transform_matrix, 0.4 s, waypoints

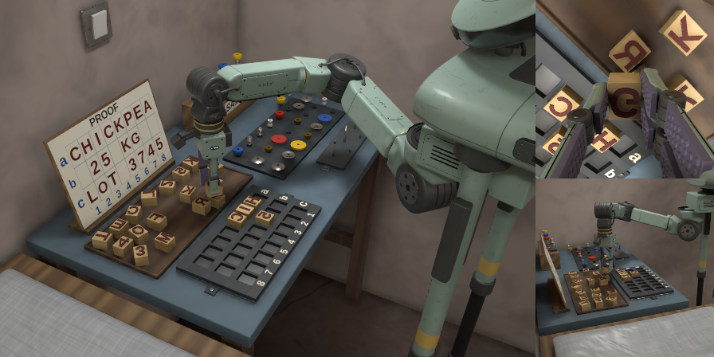R 657 214 87, 0 0 -100, 88 -47 0, 27. Base. Camera -145 913 852, 54 -61 -58, -74 -68 2
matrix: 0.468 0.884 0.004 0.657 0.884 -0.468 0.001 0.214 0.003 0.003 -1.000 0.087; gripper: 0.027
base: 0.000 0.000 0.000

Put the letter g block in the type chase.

matrix: -0.261 0.965 0.003 0.606 0.965 0.261 -0.002 0.231 -0.003 0.003 -1.000 0.088; gripper: 0.021
